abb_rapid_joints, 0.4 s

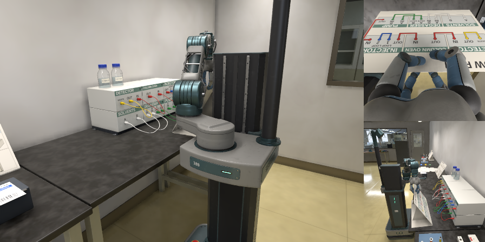R joints 112 50 36 54 -2 90 60, -452 -296 1052, 0 0 -100, -75 66 0, 11, tips 0 -9 154, 30 0 158, 0 21 157, -22 0 156. Torso joints 576. Base. Camera 791 332 1250, -80 -53 -29, -55 84 -2
MoveAbsJ [112.5,50.2,36.1,54.0,-1.7,89.8,60.4], vmax, fine, tool0;
g_MoveTo 11.3;
Set_thumb [0.0,-8.9,153.8];
Set_index [30.3,0.0,157.6];
Set_middle [0.0,21.4,156.8];
Set_ring [-22.0,0.0,156.4];
Set_torso [576.2];
Set_base [0.0,0.0,0.0];

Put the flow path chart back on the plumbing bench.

MoveAbsJ [115.0,45.6,38.0,46.8,-1.4,95.2,62.2], vmax, fine, tool0;
g_MoveTo 0.0;
Set_thumb [0.0,0.3,148.7];
Set_index [30.8,0.0,157.6];
Set_middle [0.0,14.7,154.4];
Set_ring [-15.1,1.0,153.3];
Set_base [-0.3,0.0,0.0];
